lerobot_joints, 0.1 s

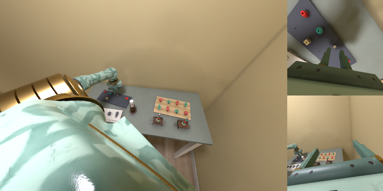R joints -18 33 37 141 -102 63 -49, 355 -279 444, 75 66 -7, 66 -75 1, 110. L joints 0 60 -7 67 89 -85 -108, 303 615 59, 0 0 -100, 91 -42 0, 29. Torso joints 531. Base. Head 45 50. Camera 74 55 685, 45 46 -77, 71 -70 0
{"right_j1.pos": -17.8, "right_j2.pos": 32.7, "right_j3.pos": 36.8, "right_j4.pos": 141.2, "right_j5.pos": -102.0, "right_j6.pos": 63.1, "right_j7.pos": -48.6, "right_grip.pos": 100, "left_j1.pos": 0.2, "left_j2.pos": 59.6, "left_j3.pos": -7.4, "left_j4.pos": 66.7, "left_j5.pos": 88.5, "left_j6.pos": -84.6, "left_j7.pos": -107.7, "left_grip.pos": 26, "t1.pos": 531.3, "forward.pos": 0.0, "left.pos": 0.0, "turn_left.pos": 0.0, "pan.pos": 45.3, "tilt.pos": 49.9}

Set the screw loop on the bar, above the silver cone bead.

{"right_j1.pos": -17.9, "right_j2.pos": 32.6, "right_j3.pos": 36.8, "right_j4.pos": 141.2, "right_j5.pos": -101.9, "right_j6.pos": 63.1, "right_j7.pos": -48.7, "right_grip.pos": 100, "left_j1.pos": 1.7, "left_j2.pos": 59.0, "left_j3.pos": -7.9, "left_j4.pos": 64.1, "left_j5.pos": 88.3, "left_j6.pos": -85.0, "left_j7.pos": -92.5, "left_grip.pos": 26, "t1.pos": 531.3, "forward.pos": -0.1, "left.pos": 0.2, "turn_left.pos": 0.0, "pan.pos": 45.2, "tilt.pos": 49.9}
